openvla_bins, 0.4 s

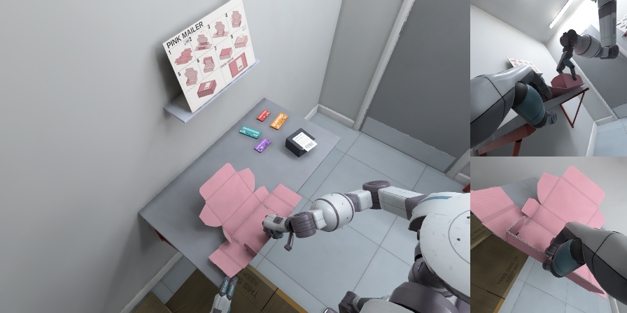R 170 353 1353, 5 61 79, -77 -48 42, 0, tips 22 47 152, 31 65 154, 7 65 153. L -14 559 1296, 33 -41 85, -12 88 47, 40, tips 21 -28 153, 30 -88 155, 6 -88 154. Base. Camera 2212, -5 -59 -81

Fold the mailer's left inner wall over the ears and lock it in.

128 128 128 128 128 128 0 130 128 127 128 128 128 128 128 128 135 91 99 128 131 130 95 128 130 128 128 126 128 128 125 128 128 128 128
